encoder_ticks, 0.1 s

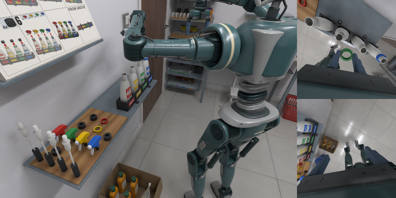R joints 113 2 -87 78 -68 98 -101, 411 69 355, 0 0 -100, 0 -100 0, 110. L joints 91 77 -78 101 92 -103 88, 412 427 248, -1 1 -100, 90 -43 -2, 37. Torso joints 479. Base. Camera -511 702 611, 78 -28 -56, -33 -94 1
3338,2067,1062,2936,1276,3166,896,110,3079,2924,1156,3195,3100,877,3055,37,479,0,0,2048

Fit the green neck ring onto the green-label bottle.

3337,2066,1062,2936,1275,3166,897,110,3109,2829,1145,3097,3086,861,3052,29,479,0,0,2048
